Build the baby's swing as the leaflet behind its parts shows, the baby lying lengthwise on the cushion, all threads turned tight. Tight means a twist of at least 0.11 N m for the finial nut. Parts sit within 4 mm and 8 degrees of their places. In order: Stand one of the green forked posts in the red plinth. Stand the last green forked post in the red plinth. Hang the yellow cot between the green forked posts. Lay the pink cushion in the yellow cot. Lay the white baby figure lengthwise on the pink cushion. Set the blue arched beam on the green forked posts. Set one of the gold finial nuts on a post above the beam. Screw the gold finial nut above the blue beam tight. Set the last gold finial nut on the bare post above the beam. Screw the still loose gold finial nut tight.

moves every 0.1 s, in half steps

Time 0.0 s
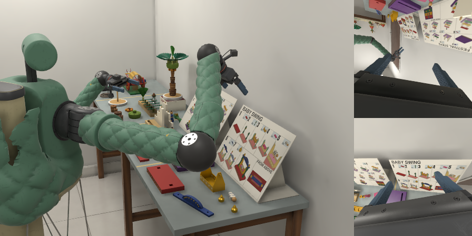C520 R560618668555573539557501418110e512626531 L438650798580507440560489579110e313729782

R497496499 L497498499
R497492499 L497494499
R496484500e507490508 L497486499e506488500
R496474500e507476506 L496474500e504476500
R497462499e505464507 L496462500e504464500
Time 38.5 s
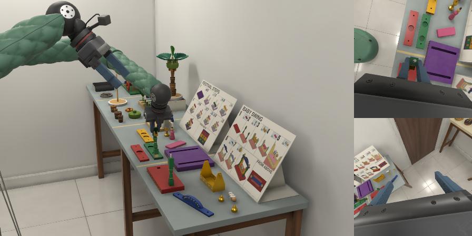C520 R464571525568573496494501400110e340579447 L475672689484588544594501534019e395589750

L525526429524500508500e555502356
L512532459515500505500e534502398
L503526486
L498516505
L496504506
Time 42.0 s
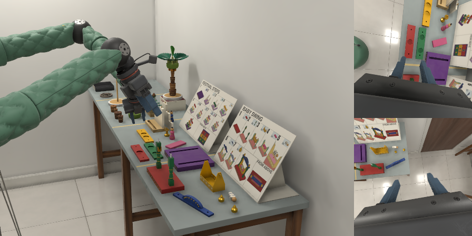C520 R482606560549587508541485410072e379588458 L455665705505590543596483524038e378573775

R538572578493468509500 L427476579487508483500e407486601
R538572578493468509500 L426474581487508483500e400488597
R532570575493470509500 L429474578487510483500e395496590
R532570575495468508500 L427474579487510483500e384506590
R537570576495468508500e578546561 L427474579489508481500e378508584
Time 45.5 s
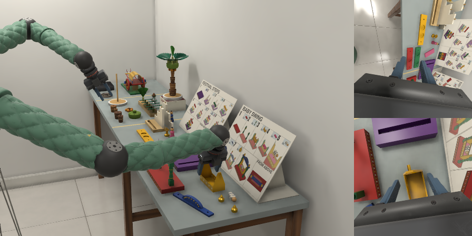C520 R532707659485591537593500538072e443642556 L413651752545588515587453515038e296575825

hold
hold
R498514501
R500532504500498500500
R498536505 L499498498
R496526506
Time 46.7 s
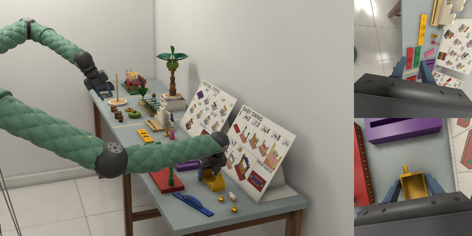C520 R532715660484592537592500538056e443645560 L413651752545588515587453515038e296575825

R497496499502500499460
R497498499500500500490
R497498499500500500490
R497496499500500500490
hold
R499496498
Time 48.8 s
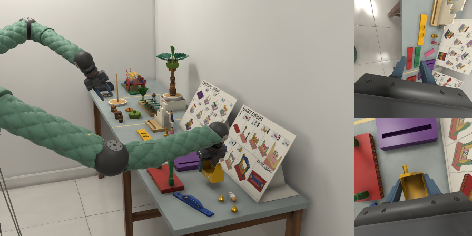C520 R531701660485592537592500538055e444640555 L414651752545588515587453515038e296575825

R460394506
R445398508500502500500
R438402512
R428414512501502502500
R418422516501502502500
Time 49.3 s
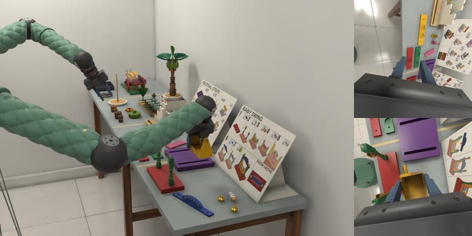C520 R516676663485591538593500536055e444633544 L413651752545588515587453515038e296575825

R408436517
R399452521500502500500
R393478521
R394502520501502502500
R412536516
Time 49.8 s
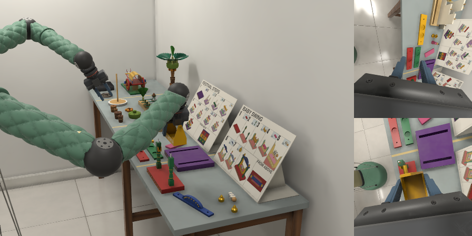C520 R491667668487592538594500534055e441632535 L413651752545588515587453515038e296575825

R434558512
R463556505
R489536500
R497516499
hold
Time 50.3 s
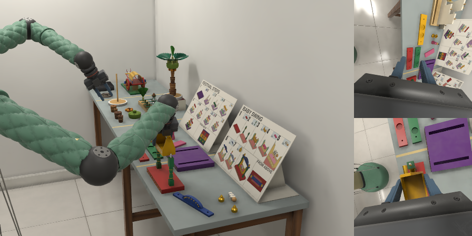C520 R482678670486591538594500534055e438638533 L414651752545588515587453515038e296575825

hold
hold
R500506500
R500518500499502498500
R500526500
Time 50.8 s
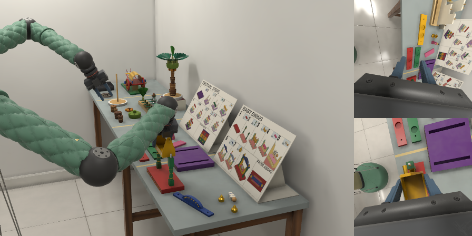C520 R482681670487592538594500533055e438639533 L414651752545588515587453515038e296575825

R499528498
R499532498
R499532498
R497530499
R497528499
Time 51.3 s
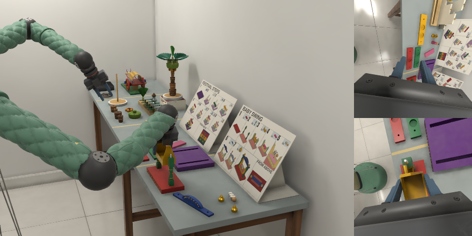C520 R482689670487591538594500533055e437642534 L414651752545588515587453515038e296575825

R497530499
R499530498
R499530496e500510513
R499530496
R499528498
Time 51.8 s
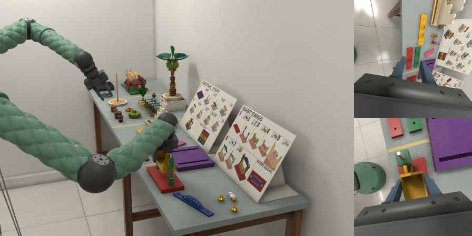C520 R482698670487592538594500533055e436644534 L414651752545588515587453515038e296575825

R497528499
R499522498
R499518498
R499508498
hold
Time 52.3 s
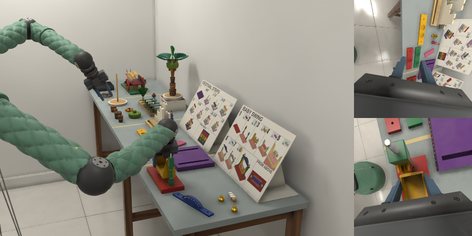C520 R482704670487592538594500533055e435647535 L414651752545588515587453515038e296575825

hold
hold
R497498499500500500517
hold
hold
R499496498
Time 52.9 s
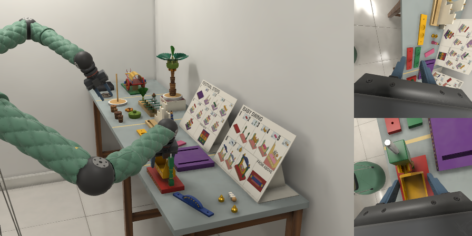C520 R482704670487592538594500533072e435647535 L414651752545588515587453515038e296575825

R499488498
R499474498
R498454501
R496434506
R491418521500500500488
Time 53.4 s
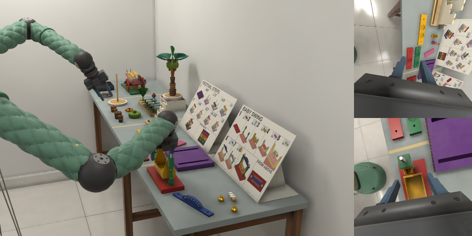C520 R482693671487592538594500533072e436644535 L414651752545588515587453515038e296575825

R483412545
R480422567498504501500
R487436586498512501500
R498454597496522501500
R507474600494530500500
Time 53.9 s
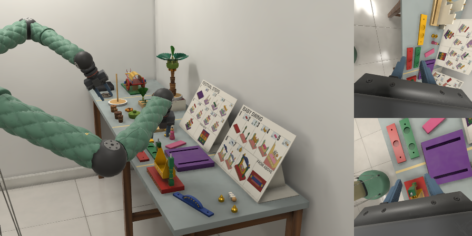C520 R480677692490592537597501522060e443639550 L414651752545588515587453515038e296575825

R516488601494534500500
R522502592494536500500
R525508589496538500500
R528514586496538500500
R530520585496538500500
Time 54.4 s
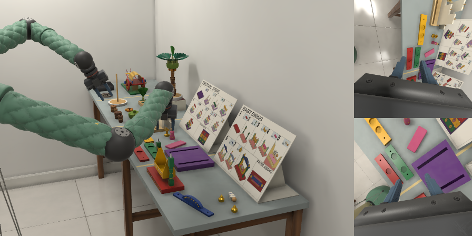C520 R486679717501594533599503489060e447639576 L413651752545588515587453515038e296575825

R531526582497538497500
R533530582499540496500
R534534579499538498500
R536536578499538498500
R535540577499538496500
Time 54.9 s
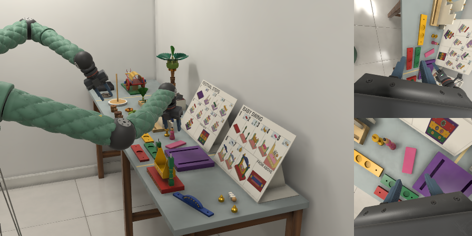C520 R495689739513595528590501456060e445639601 L413651752545588515587453515038e296575825

R536542574500538496500
R535544572503540497500
R535550564503538497500
R530560557502536495500 L499496496
R524562542502530495500
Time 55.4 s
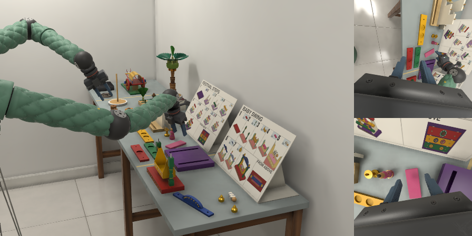C520 R504703758524594523570500429060e438640627 L413651752545588515587453515038e296575824

R512550521
R504530500501506497500
R502514493
hold
hold
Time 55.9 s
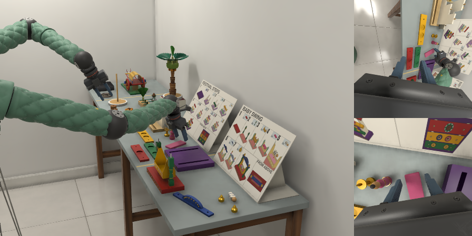C520 R505709759526594523566500425060e434642633 L414651752545588515587453515038e297575824

hold
R496510501
R496524501500498500500
R498526501
R500520500
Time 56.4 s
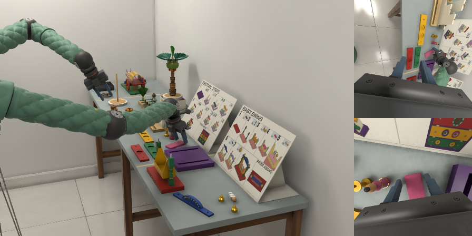C520 R505714760526594523567500426060e433644635 L413651752545588515587453515038e296575824

R499510498
hold
hold
R499494498502500499495
hold
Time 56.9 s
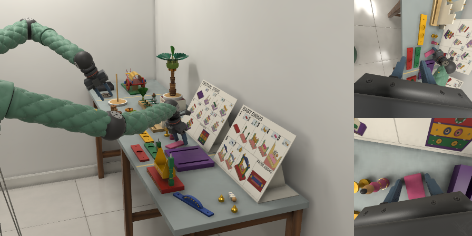C520 R506715760526594523567500426057e432644636 L413651752545588515587453515038e297575824

R499496496
R499496496500500500495
hold
R497494497500500500495
hold
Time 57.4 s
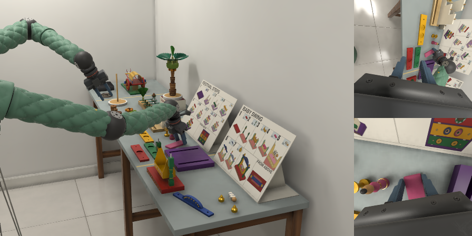C520 R505715760526594523567500426046e432644636 L413651752545588515587453515038e296575824

R499496496500500500495
hold
hold
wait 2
R497476499
R497454497
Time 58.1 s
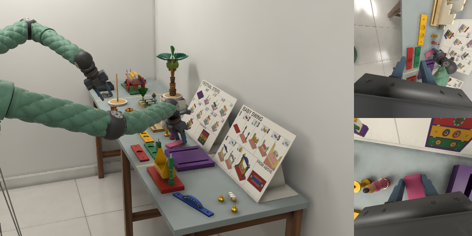C520 R506713760526594523567500426046e433644635 L414651752545588515587453515038e296575824

R496430489501496502500
R493416475501490502500
R489410453501480502500
R482414434501470504500
R479426420502464506500
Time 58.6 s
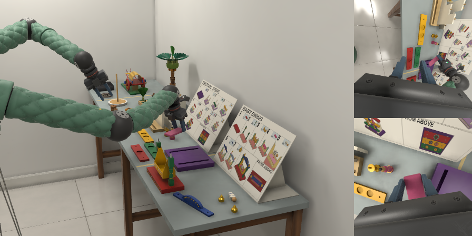C520 R503694752522594526576501436046e441638619 L413651752545588515587453515038e297575824

R476434413504464505500
R477440408503464503500e520502409
R475446405503462503500e513506410
R474452403505462502500
R475456398505462502500
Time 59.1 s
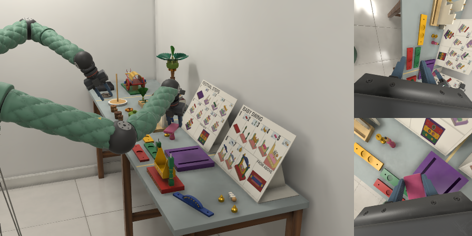C520 R497678726508593536594504467046e447638590 L413651752545588515587453515038e296575825

R474460396507462502500
R472464397507462502500
R472470395509464501500
R473474393509464501500
R475478394510464498500
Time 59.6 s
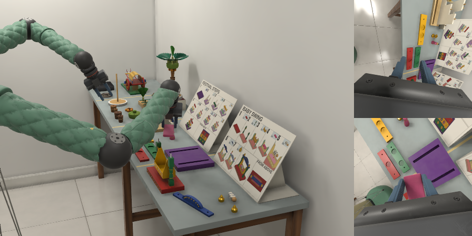C520 R490670698496590543600505501046e446638560 L413651752545588515587453515038e296575825

R474482395510464498500
R473486393510466498500
R474492395513466500500
R475512405513470500500
R480530424510476498500
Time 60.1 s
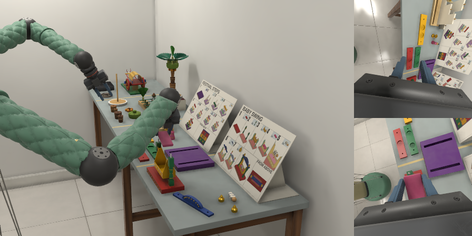C520 R483670672484586549595501530046e438638534 L413651752545588515587453515038e296575825

R489536453504486499500
R496530484500494500500
R498516501500498500500
hold
hold
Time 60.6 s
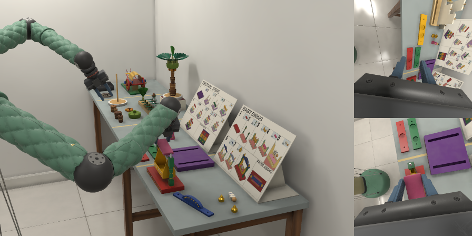C520 R483675669482585549594500534046e435641529 L414651752545588515587453515038e296575825

hold
R497506497500502500500
R497516499
R499524498
R499526498
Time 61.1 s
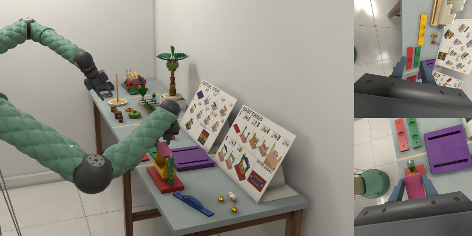C520 R482679668483585549594500533046e435642529 L414651752545588515587453515038e296575825

R499528498
R497528499
R497528499
R497528499
R499528498
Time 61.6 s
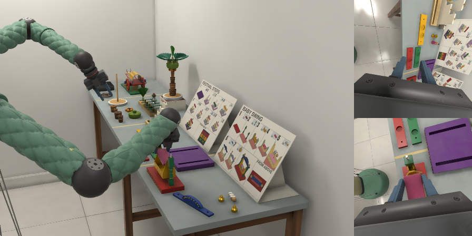C520 R482687669483585549594500533046e433645529 L413651752545588515587453515038e296575825

R499528498
R497530499
R497528499
R499528498
R499528498
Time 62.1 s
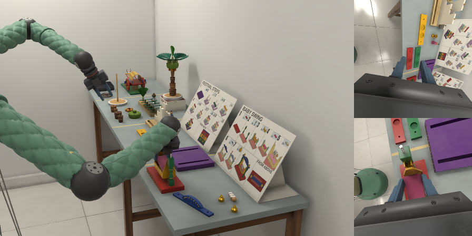C520 R482695669483585549594500533046e432648529 L414651752545588515587453515038e296575825

R497522499
R497514499
R499508498
hold
hold
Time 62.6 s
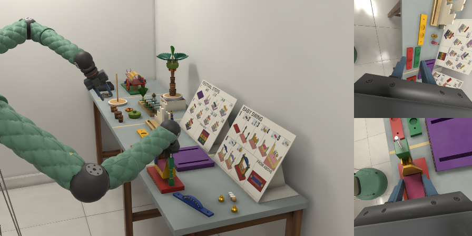C520 R482699668483585549594500533046e431650530 L413651752545588515587453515038e296575825

hold
R497496499500500500515
hold
hold
hold
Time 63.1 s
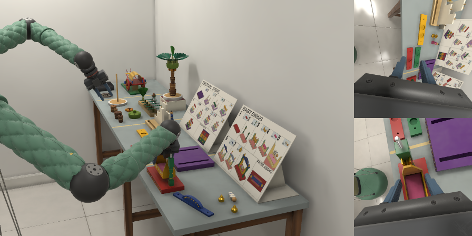C520 R482699668483585549594500533061e431650530 L414651752545588515587453515038e296575825

hold
R499482498
R499464498500502500500
R504444494498506501500
R513428489496510500513
R530432476494520500500
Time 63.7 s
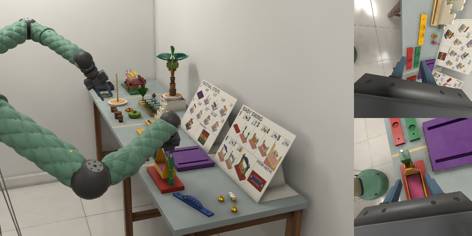C520 R484689667484586549596501529063e433646529 L414651752545588515587453515038e296575825

R545448466490530502500
R554464461488534502500
R556474460490534502500
R555482458492536501500
R555486458492536501500
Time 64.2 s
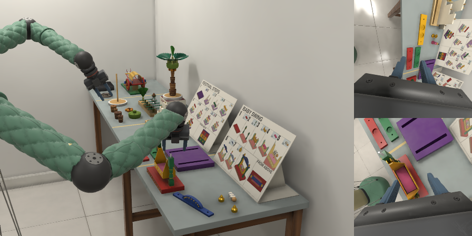C520 R498680658497590543600504499074e434638525 L414651752545588515587453515038e296575825

R556490460492536501500
R556494460493536498500
R557498458495538498500
R556500456495538498500
R557504458495538498500
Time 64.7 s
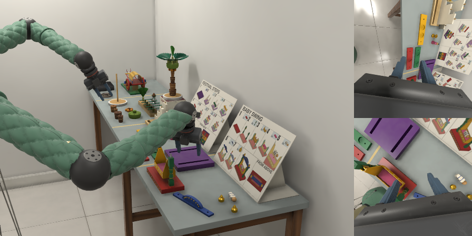C520 R513680647511592537594503465074e434636522 L414651752545588515587453515038e296575825

R555508458497536497500
R555512458497536497500
R556514460499538496500
R554518461500538496500
R551522460500536496500
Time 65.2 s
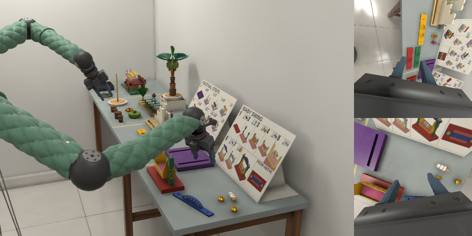C520 R529684636524593529577500436074e434636522 L414651752545588515587453515038e296575825

R550524462500536494500
R549526465502536493500
R549530465504538492500
R546534464504538492500
R542538465504536492500
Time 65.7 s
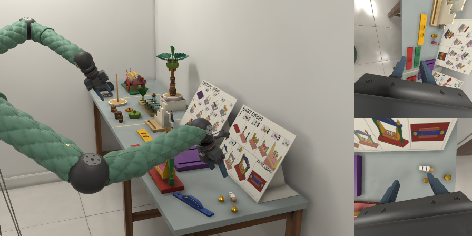C520 R542692626538590520551498414074e433639523 L414651752545588515587453515038e296575825

R541542468505536492500
R540548470505536492500
R536556472505534492500
R523550481504522494500
R509536490502510495500
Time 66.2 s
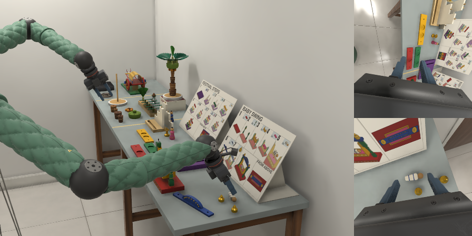C520 R552706619548587512524500403074e432646527 L414651752545588515587453515038e296575825

R501520497
hold
R496496501500500500500
hold
R498496501
hold
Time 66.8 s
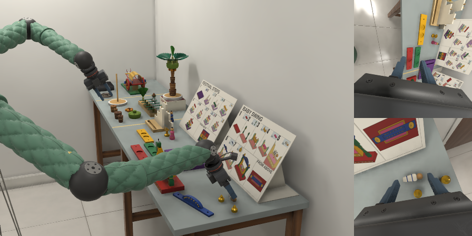C520 R553709618549587511522500402074e432647527 L414651752545588515587453515038e296575825

hold
R498494501
hold
R498496501
hold
hold
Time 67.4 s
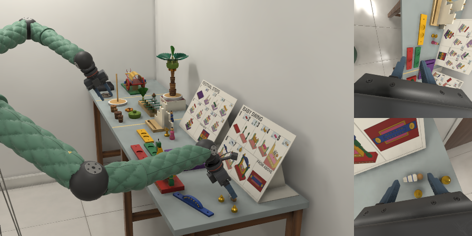C520 R553709619549587511522500402074e432647528 L414651752545588515587453515038e296575825

R503512503
R508526505
R508530504
R506522500
R503510501
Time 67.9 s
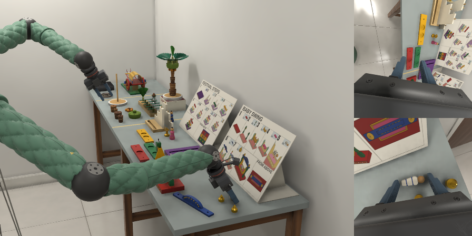C520 R555715619549587511522500402074e432649531 L414651752545588515587453515038e296575825

R498500501
hold
R497496499500500500494
hold
hold
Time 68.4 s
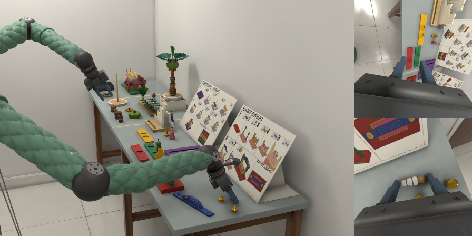C520 R555715619549587511522500402067e432649531 L414651752545588515587453515038e296575825

hold
R497496499500500500494
hold
R497496499500500500494
hold
